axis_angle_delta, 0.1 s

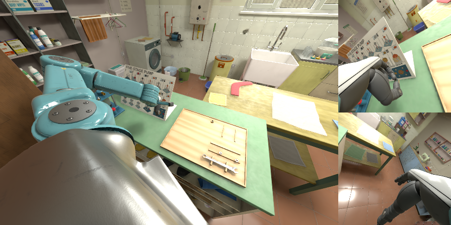R 371 -450 1142, 0 0 -100, 97 -24 0, 96, tips 15 -12 123, 21 106 124, 4 106 125. L 320 477 1002, 0 0 -100, -57 -82 0, 2, tips 18 -34 107, 19 -57 109, 7 -44 63. Base. Head 53 45. Camera 89 65 1458, 43 57 -70, 80 -60 0

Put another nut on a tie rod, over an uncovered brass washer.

right position: 0.0 0.0 0.0
left position: -3.2 4.6 0.8; rotation: 0.01 0.05 1.00 6.0; gripper: 0.0; thumb: 0.0 -0.6 -0.3; index: 0.1 0.7 -0.3; middle: 0.0 0.0 0.0
base: 0.0 0.0 0.0
